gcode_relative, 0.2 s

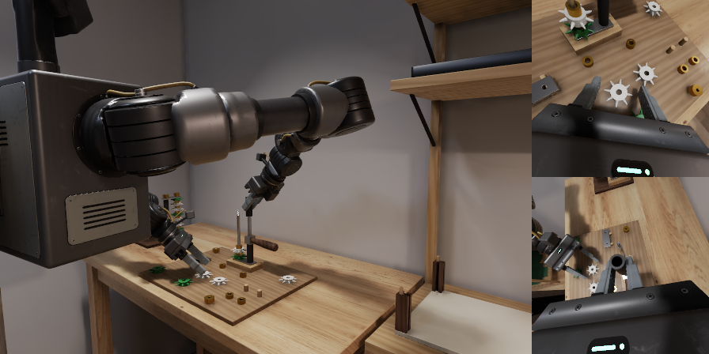R 596 -63 214, 12 69 -71, 98 -17 -1, 20. L 469 22 48, 40 -58 -71, -82 -57 0, 67. Base. Camera -258 -667 418, 84 53 -11, 53 -84 -2

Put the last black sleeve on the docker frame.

T1 G91 G1 X0.1 Y-0.1 Z-3.5 A0.0 B0.0 C0.0 S9.8
